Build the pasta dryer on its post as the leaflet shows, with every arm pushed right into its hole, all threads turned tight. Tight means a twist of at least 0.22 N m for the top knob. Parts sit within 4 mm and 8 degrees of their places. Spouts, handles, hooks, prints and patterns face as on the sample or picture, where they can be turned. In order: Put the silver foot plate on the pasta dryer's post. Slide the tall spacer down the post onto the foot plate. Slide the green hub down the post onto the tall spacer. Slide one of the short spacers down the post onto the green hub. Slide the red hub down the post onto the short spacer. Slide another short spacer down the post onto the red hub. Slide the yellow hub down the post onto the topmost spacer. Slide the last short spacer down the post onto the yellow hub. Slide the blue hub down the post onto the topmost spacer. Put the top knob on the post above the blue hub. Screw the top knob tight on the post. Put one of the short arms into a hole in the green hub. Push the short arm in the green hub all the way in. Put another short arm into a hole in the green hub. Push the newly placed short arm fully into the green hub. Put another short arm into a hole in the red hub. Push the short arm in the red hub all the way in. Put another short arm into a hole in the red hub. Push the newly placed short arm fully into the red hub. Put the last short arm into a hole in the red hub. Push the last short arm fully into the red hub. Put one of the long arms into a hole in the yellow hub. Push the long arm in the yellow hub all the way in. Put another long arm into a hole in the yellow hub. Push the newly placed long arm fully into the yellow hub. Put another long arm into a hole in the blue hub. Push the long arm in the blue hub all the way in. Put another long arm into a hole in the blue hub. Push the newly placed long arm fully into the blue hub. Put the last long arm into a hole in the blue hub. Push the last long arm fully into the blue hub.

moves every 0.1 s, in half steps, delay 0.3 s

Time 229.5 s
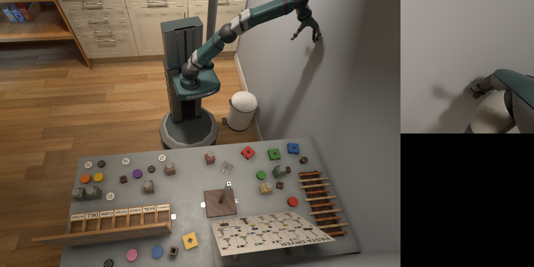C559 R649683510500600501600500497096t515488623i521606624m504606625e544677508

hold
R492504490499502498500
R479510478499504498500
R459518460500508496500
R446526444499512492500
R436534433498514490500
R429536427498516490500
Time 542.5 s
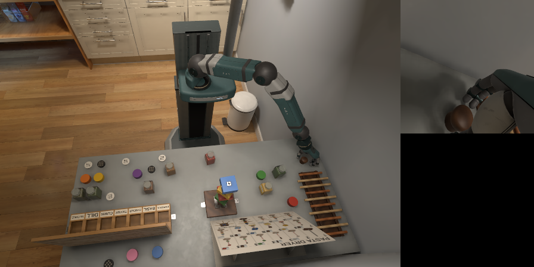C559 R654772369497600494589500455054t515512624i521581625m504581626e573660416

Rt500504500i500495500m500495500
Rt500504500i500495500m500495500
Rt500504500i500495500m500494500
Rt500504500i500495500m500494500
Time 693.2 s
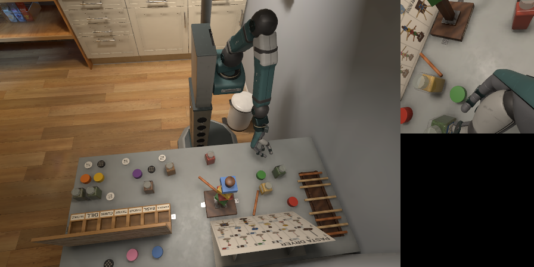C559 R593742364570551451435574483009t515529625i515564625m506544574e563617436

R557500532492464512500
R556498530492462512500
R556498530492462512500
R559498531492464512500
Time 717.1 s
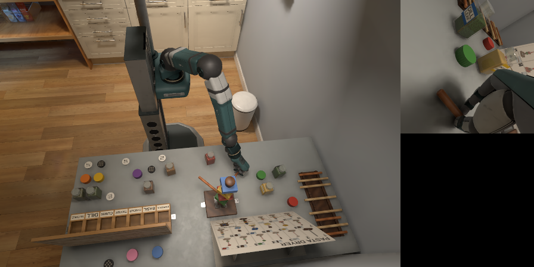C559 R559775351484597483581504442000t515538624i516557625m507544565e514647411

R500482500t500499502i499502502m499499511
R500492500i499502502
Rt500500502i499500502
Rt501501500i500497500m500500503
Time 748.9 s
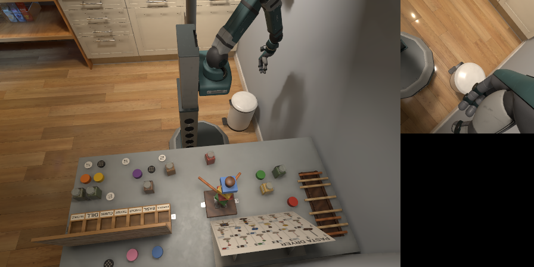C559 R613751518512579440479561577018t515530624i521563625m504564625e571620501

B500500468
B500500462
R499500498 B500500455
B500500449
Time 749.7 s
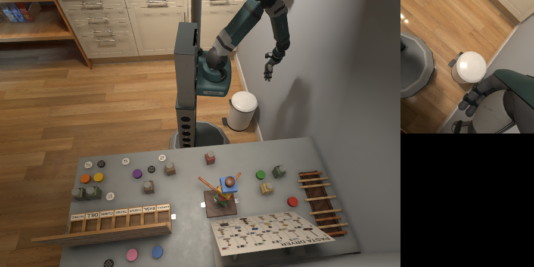C559 R619750499501579439494561579018t515530624i521563625m504564625e574620491

B500500424
B500500421
B500500417
B500500414
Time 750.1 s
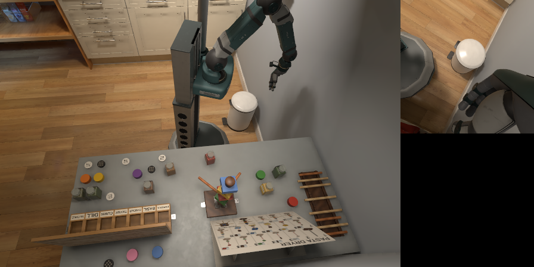C559 R622750477489579440509561579018t515530624i521563625m504564625e576620480

B500500413
B500500411
B500500410
B500500410
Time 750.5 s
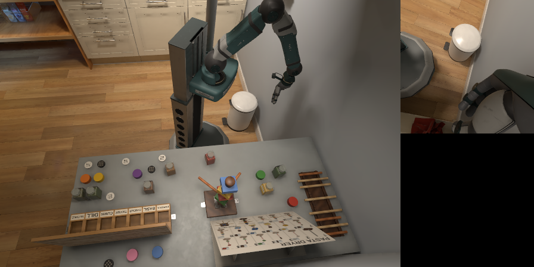C559 R619750451475579444528561574018t515530624i521563625m504564625e576620465

B500500411
B500500411
B500500413
B500500415
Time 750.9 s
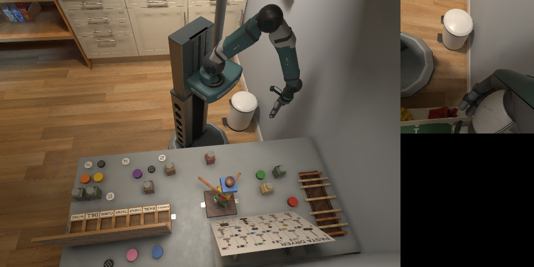C559 R610750425462579453545561565018t515530624i521563625m504564625e571620449

B500500418
B500500421
B500500425
B500500430
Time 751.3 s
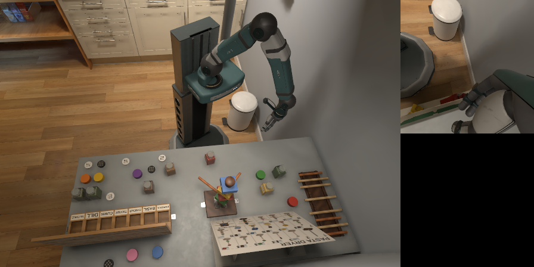C559 R595750403451579463560561552018t515530624i521563625m504564625e563620435

B500500434
B500500440
B500500445
R501500502 B500500452
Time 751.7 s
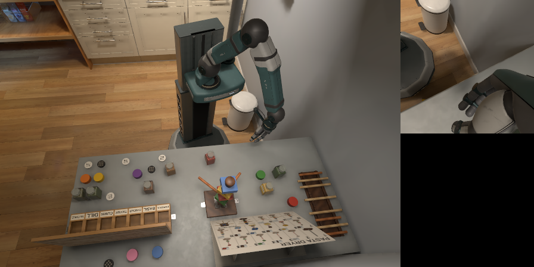C559 R578750387445579474570561538018t515530624i521563625m504564625e553620425

B500500458
B500500464
B500500471
R502500499 B500500478
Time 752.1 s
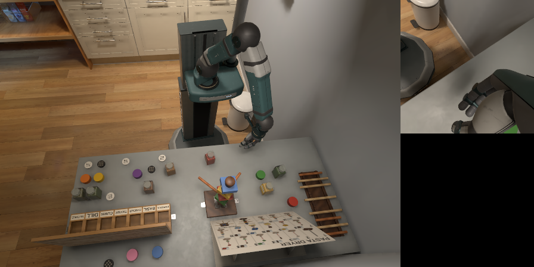C559 R564750379441579483575561527018t515530624i521563625m504564625e545620420

B500500486
R503500501 B500500493
B506500498
B519500500
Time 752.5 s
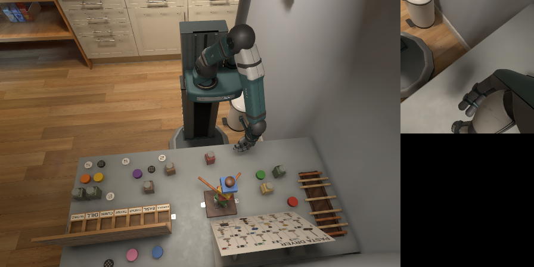C559 R556750375440579488576561521018t515530624i521563625m504564625e540620417

B531500501
R500502494 B534500501
B524500500
hold
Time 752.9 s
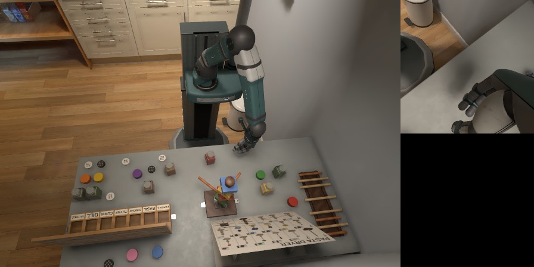C559 R556750371440579488577561520018t515530624i521563625m504564625e540620414

hold
hold
hold
hold
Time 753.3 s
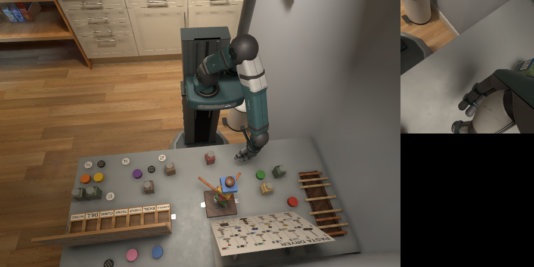C559 R557750362440579488577561521018t515530624i521563625m504564625e541620404

hold
hold
hold
R513502501500492500500
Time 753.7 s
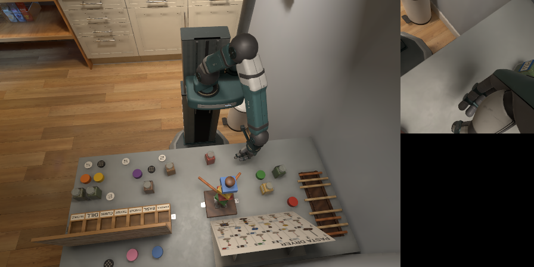C559 R557750362440579488577561521018t515530624i521563625m504564625e541620404

R527502503500484500500
R538504505500476500500
R545504504500472500500
R552504506500468500500
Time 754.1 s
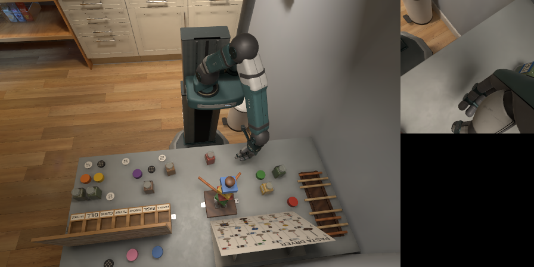C559 R559751363441579486576561523018t515530624i521563625m504564625e541620404

R558506506500466500500
R560506505500464500500
R562506504502462499500
R564506505502462499500
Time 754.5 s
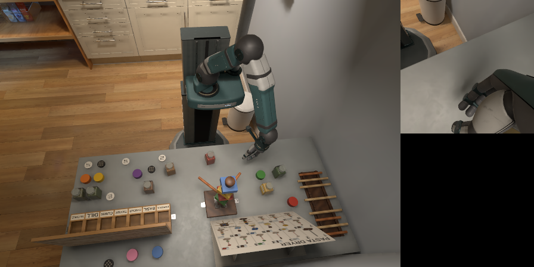C559 R569751363445579474570561539018t515530624i521563625m504564625e546622405

R564508505500462500500
R566506505500462500500
R566506505500462500500
R568506504500464500500
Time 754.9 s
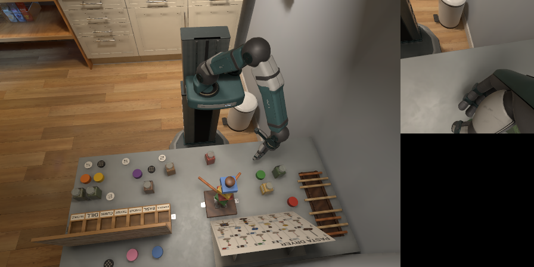C559 R582753364454580462557560556018t515530624i521563625m504564625e553625406

R568508504500464500500
R569508506500462500500
R571508505502462499500
R572508504502462499500
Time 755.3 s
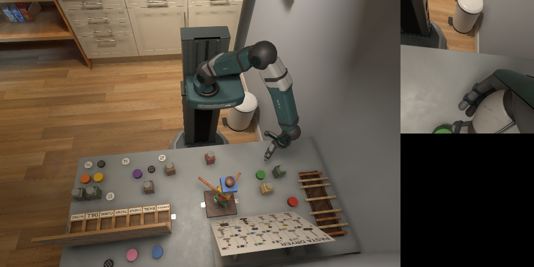C559 R597754364465580451540560570018t515530624i521563625m504564625e560629407

R574508504499462498500
R574506504499464498500
R576508503502464499500
R580510501502462499500
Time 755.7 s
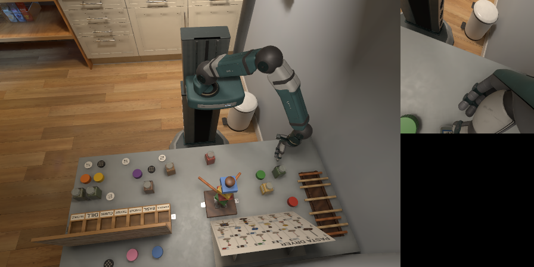C559 R612756365480581445520559579018t515530624i521563625m504564625e568635408

R585512499502462499500
R590516493501464497500
R594522487501468497500
R587528475499478498500
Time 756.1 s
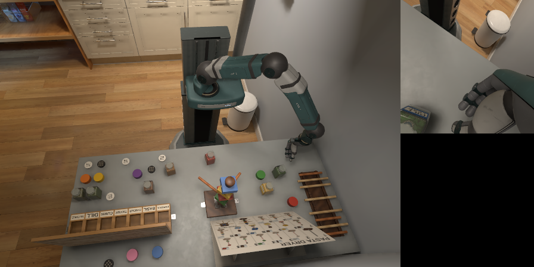C559 R627757366493581442501558582018t515530624i521563625m504564625e576642409

R576532469
R555528470500496500500
R536520477
R518510486499500498500
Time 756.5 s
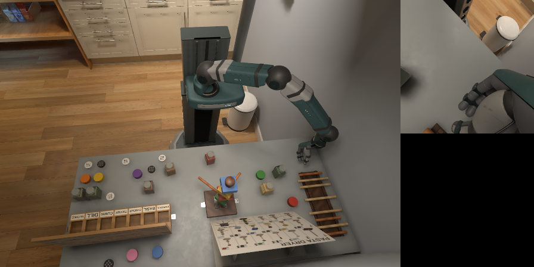C559 R648763362506582443483557580018t515530624i521563625m504564625e584657408

hold
hold
hold
hold
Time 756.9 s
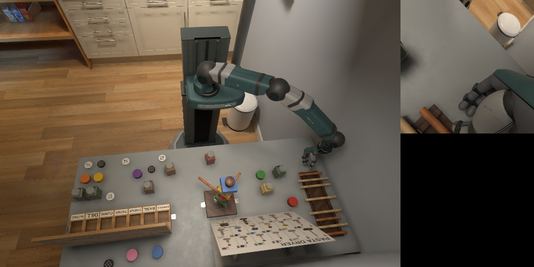C559 R654766358507582443483557580018t515530624i521563625m504564625e588672406

R501504487500504500500
R503508475500510500500
R501514470500510500500
R503516473499508498500
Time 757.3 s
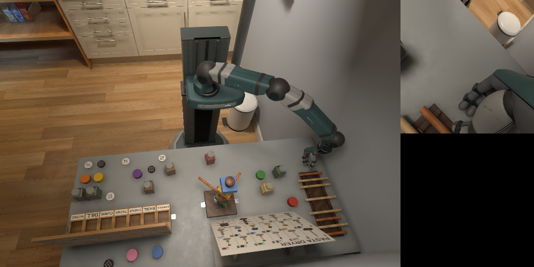C559 R654766358507582443483557580018t515530624i521563625m504564625e588672406

R500518478499506498500
R500518483500504500500
R501518485500502500500
R501518487500502500500
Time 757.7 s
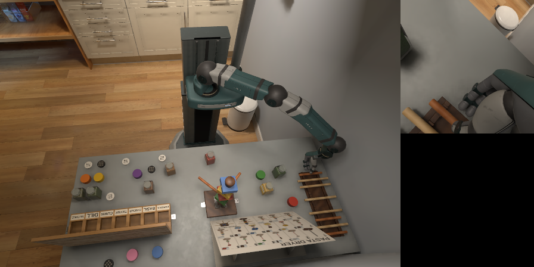C559 R655769352503582442489558581018t515530624i521563625m504564625e588680403

hold
hold
hold
Rt500505500i500496500m500497501
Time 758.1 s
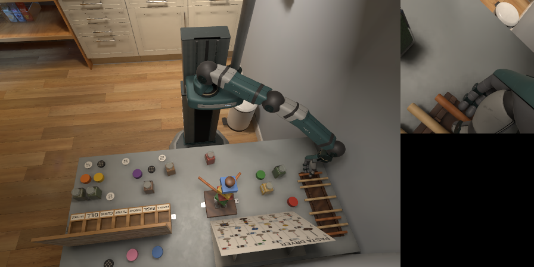C559 R655773349502582442490558581017t515530624i521562625m504562625e588688402

Rm500496501
Rt500505500i500495500m500496500
Rt500505500i500495500m500495500
Rt500501500i500498500m500499500
Rt501507498i499496499m500498499
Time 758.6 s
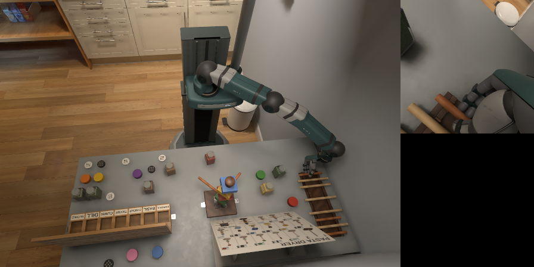C559 R655773349502582442490558581011t515533624i521560625m504559625e588689402

Rt501515495i499492497m500496498
Rt502519493i499489495m500494497
hold
Rt502519493i499488495m500492497
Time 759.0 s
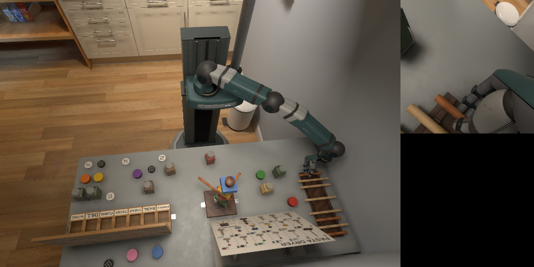C559 R655773349502582442490558581009t515534625i521558626m504558626e588689402

hold
hold
R499480498
R497460497500502500500
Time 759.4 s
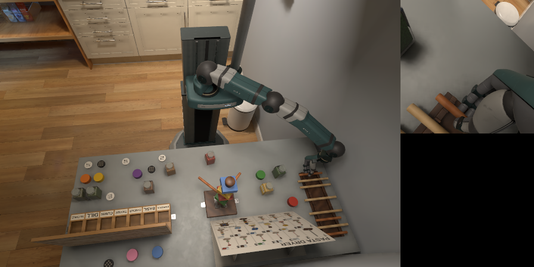C559 R655773349502582442490558581006t515536624i521557625m504557625e588689402

R489448494499512498500
R476452488497522499500
R469458482497532499500
R464464478497536499500
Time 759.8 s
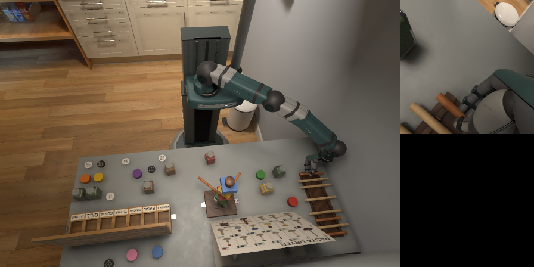C559 R655769349502582442490558581006t515536624i521557625m503557626e588685402

R464466478497538499500
R463466476497538499500
R463466476497540499500
R463466476497540499500
